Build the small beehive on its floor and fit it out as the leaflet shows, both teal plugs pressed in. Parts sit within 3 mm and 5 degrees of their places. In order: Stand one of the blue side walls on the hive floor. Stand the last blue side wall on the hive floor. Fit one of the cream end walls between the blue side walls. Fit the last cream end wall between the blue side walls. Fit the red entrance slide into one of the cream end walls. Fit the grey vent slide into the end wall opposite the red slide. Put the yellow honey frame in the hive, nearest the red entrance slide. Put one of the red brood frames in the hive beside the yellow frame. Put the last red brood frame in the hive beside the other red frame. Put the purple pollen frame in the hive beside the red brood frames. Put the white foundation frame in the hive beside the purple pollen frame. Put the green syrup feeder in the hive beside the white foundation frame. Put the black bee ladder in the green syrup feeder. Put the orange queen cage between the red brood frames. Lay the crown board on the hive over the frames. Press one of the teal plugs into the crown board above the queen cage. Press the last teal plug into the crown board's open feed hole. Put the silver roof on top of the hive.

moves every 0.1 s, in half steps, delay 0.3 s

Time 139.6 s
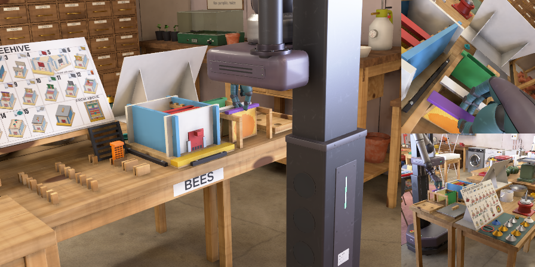C516 R527592655500600500433500575013t515531624i524558626m507559625r490540562l479540556e573456634

R501388498
R497368497r500501497l500501498
R493362495
R472372490
R440396482r499501499l500501499
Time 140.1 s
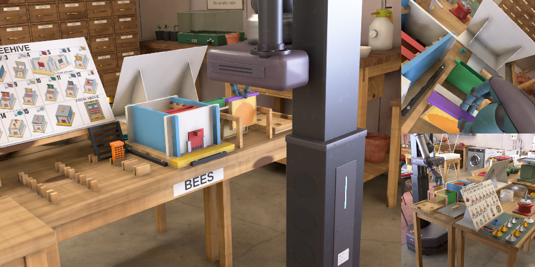C516 R527576656500600500434500575013t515531624i524558626m506559625r490541558l479540553e575442620

R407422476
R382444473
R369456473r500501499l500500499
R366462469
R370464471
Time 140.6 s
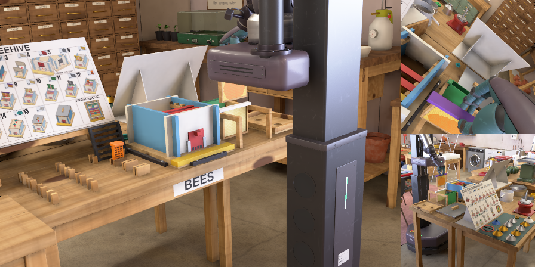C516 R514555652500600500433500575013t515531624i524558626m506559625r490542556l478542551e565427602

R378466472e397480462
R384468474e410486462
R390472474e416492462
R396478474e418498463
R402496476
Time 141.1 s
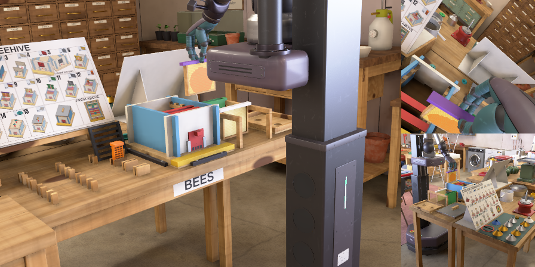C516 R488548647500600500434500575013t515531624i524558626m506559625r490543556l478542551e541422595

R414528479
R432554483502500501500
R459562489
R481550493
R495530496
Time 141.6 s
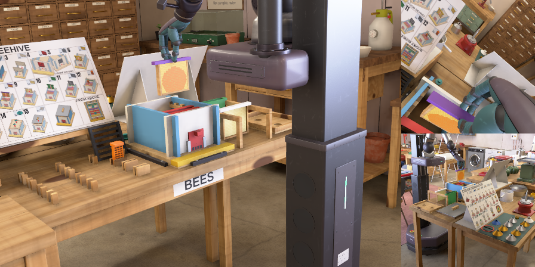C516 R469550643500600500434500575013t515531624i524558626m506559625r490543556l478542551e523424593

hold
hold
R503498499
hold
R504500500
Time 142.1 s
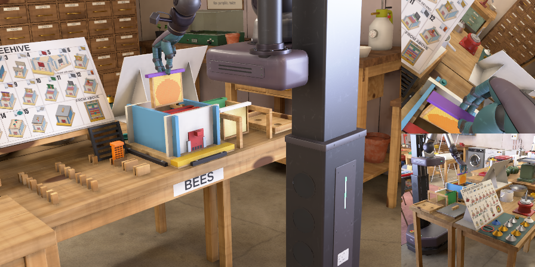C516 R466557642500600501434500575013t515531624i524558626m506559625r490543556l478542551e518427598

R504508500501502503500
R504520500504504501500
R504540500504504501500
R505560498
R505580498502502501500
R505594498e461570588
R503590497e463572582
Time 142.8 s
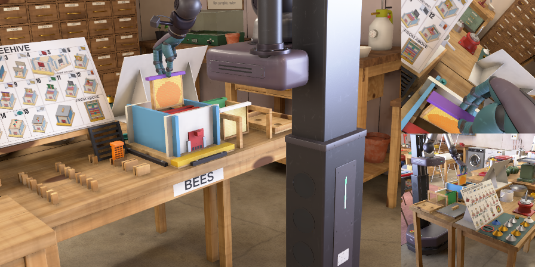C516 R466561642500600502435498576013t515531624i524558626m506559625r490543556l478542551e514430603

R503578497e470566570
R503560497e475554550
R505548498e480544537
R505538498e483536528
R503532497e485530522
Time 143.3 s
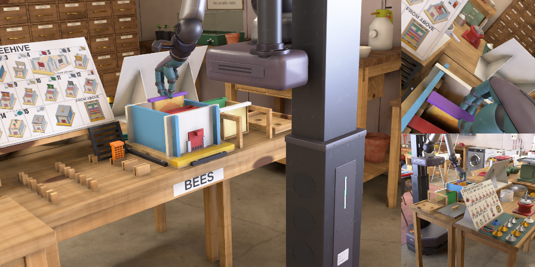C516 R466579642499600503435498576013t515531624i524558626m506559625r490543556l478542551e507443618

R503520499e490522515
Re495512509
hold
hold
Rt502515496i498492497m500494497
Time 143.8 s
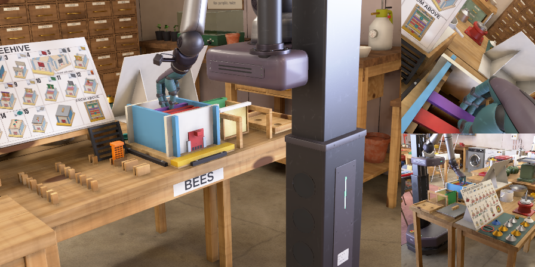C516 R467586642499600503435498576013t515531624i524558626m506559625r490543556l478542551e504449622

R502496501t501506499i499497499m500498499
R499494502t500499500i500501500m500501500
R499494504t500497500i500503500m500503500
R497496503t500496500i500505500m500505500
R499492504t500493500i500511500m500509500r500498503l500499501
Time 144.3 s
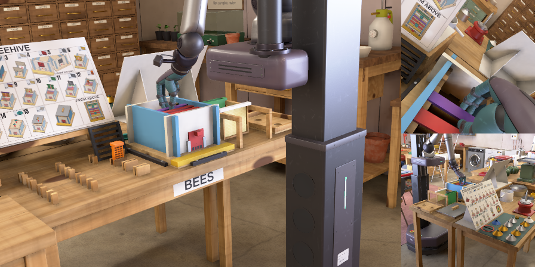C516 R467586642499600503435497576015t515529625i524559626m506560625r490543556l478542551e505449622

R503468503t500493500i500508500r500498506l501498505
R515440506t500496500r500499505l501499504
R548430516t500502500r500500503l501498504
R579440527r500500502l500499504
R608472538498498499500r500500502l500499504
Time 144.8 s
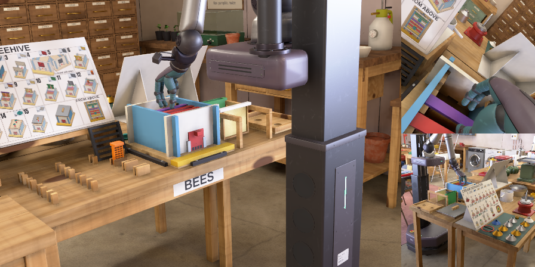C516 R467582643499600503435497576033t515521625i524569626m506569625r490541561l478540555e507445619

R622502545r500500502
R627524547r500500502
R628532546497498501500r500500502
R629536544r500500502
R629536544498498499500
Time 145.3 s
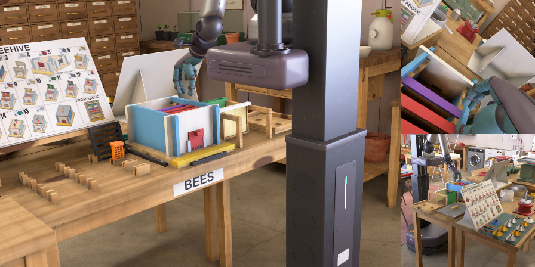C516 R487577650500600502435498576030t515524625i524569626m506569625r490541564l478539559e526440624

R626536545498500499500
R619534542498500499500
R594534533498500499500
R566532523
R534522511
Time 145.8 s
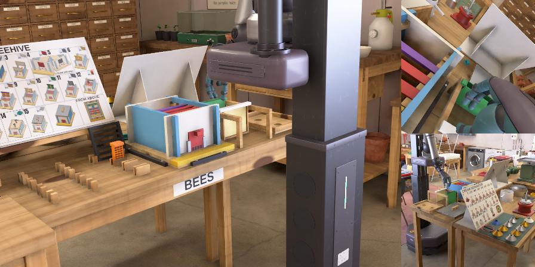C516 R512584660500600501434499575030t515524625i524569626m506569625r490541566l478539559e552447633

hold
R504502500
hold
hold
hold
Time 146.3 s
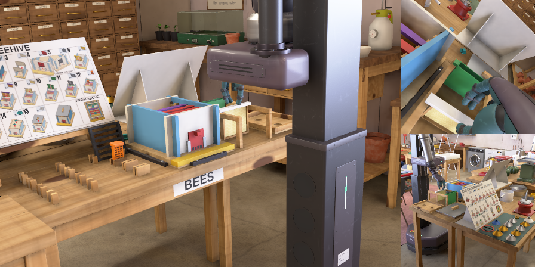C516 R521589663500600500434500575030t515524625i524569626m506569625r490541566l478539559e560451635

hold
R499498497
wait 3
R500508496t500506500i500493500m500495500
R500516496500498500500e505518510
R500522496t500506500i500493500m500495500
R501520498t500505500i500493500m500495500
R501514498t500505500i500493500m500495500
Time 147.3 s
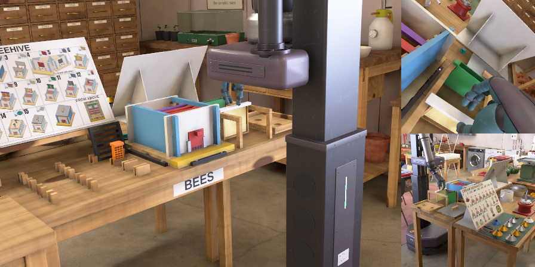C516 R521590663500600500434500575022t515528625i524564626m506566625r490541566l478539559e560452636

Rt500500499i500498499m500495500
Rt500503499i500497499m500499500
Rt501510498i499493498m500497499r500500499
Rt502517495i498490497m500495497r500500497l501501498
Rt502521493i498488496m499492496l501501497
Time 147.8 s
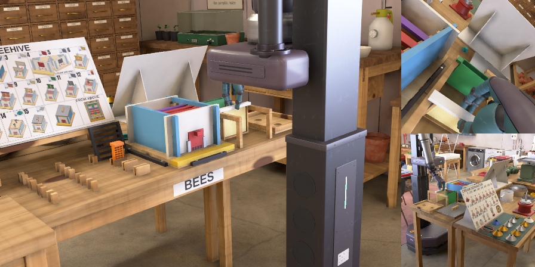C516 R521592663500600500433500575015t515530625i524560626m506561626r490541566l478539559e560455638

Rr500500497
Rt502519494r500500497l501500498
R501484498i497488496r500500497l500500498
R501456498r500500497l500500498
R501420498
R501390498r500501497l500501498
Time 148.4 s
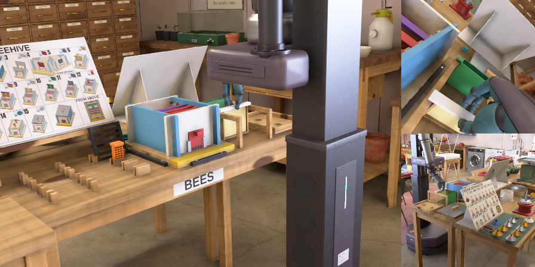C516 R521592663500600500434500575013t515532625i525559626m506560625r490541561l479540556e560455637

R501370498
R495364496
R476374491r500501498l500501498
R444396484
R411422475
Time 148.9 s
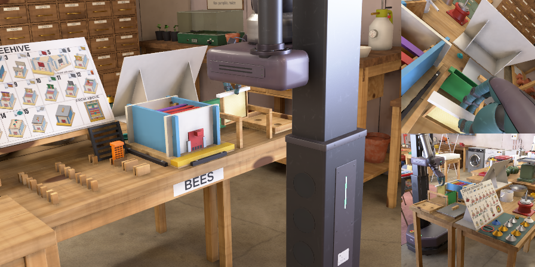C516 R520574663500600500433500575013t514532625i524559626m506560625r490541557l478541553e565438620

R385444470
R373458468
R370464466
R370466466
R369466468
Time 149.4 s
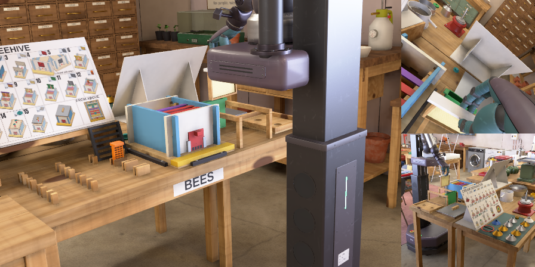C516 R506555659500600500433500575013t514532625i524559626m506560625r490542556l478541551e553427606

R370468466
R371472467
R380490468
R397522472
R423548478
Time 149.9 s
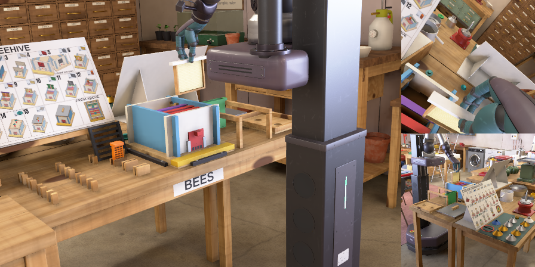C516 R479549653500600500434500575013t514532625i524559626m506560625r490542556l478541551e530424597

R454556485
R479546492
R495528496
hold
hold
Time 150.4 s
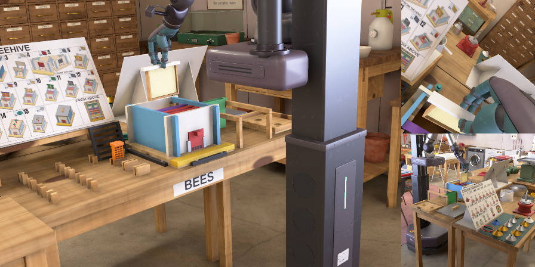C516 R461555648500600500433500575013t514532625i524559626m506560625r490542556l478541551e511429595

hold
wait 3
R504498501
hold
hold
R504498500
